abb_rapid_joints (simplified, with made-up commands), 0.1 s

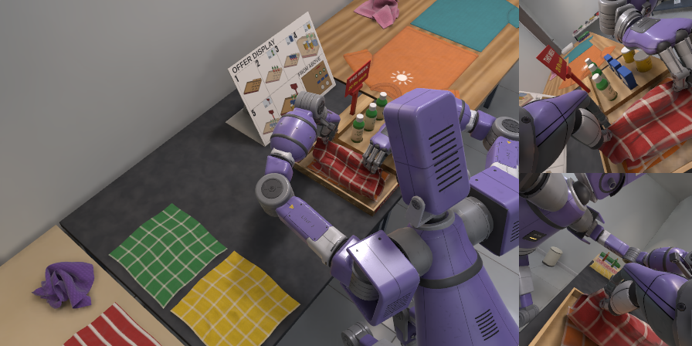R joints 110 58 -70 105 144 -72 -71, 423 -97 93, -16 44 -88, -30 83 47, 0, tips 17 50 123, 21 65 124, 4 55 126, -13 56 122. L joints 126 19 -73 76 93 -76 -13, 588 -29 103, -4 10 -99, -34 93 10, 0, tips 16 -43 122, 20 -57 125, 4 -55 124, -12 -52 122. Torso joints 273. Base. Camera -282 653 1256, 57 -29 -77, -48 -88 -3
T_ROB_R: MoveAbsJ [110.1,58.4,-70.4,104.6,143.9,-71.7,-71.5], v10, fine, tool0;
T_ROB_R: g_MoveTo 0.0;
T_ROB_R: Set_thumb [17.1,49.6,122.5];
T_ROB_R: Set_index [21.0,64.9,123.9];
T_ROB_R: Set_middle [3.8,54.9,125.9];
T_ROB_R: Set_ring [-12.8,56.1,121.5];
T_ROB_L: MoveAbsJ [125.6,19.4,-73.0,76.4,93.0,-76.1,-13.5], v10, fine, tool0;
T_ROB_L: g_MoveTo 0.0;
T_ROB_L: Set_thumb [15.6,-43.1,122.2];
T_ROB_L: Set_index [20.1,-56.9,125.3];
T_ROB_L: Set_middle [3.7,-55.1,124.2];
T_ROB_L: Set_ring [-12.5,-51.7,122.0];
Set_torso [273.5];
Set_base [0.0,0.0,0.0];

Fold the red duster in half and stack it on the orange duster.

T_ROB_R: MoveAbsJ [109.2,58.8,-70.2,103.7,143.9,-72.7,-72.8], v60, fine, tool0;
T_ROB_R: Set_thumb [17.3,66.5,114.0];
T_ROB_R: Set_index [20.6,58.0,121.9];
T_ROB_R: Set_middle [4.6,46.2,121.7];
T_ROB_R: Set_ring [-12.8,56.2,121.5];
T_ROB_L: MoveAbsJ [125.1,17.9,-73.3,74.9,92.2,-75.3,-13.8], v60, fine, tool0;
T_ROB_L: Set_thumb [17.5,-59.1,115.1];
T_ROB_L: Set_index [19.7,-43.7,120.1];
T_ROB_L: Set_middle [4.3,-51.2,122.2];
T_ROB_L: Set_ring [-12.5,-52.5,122.0];
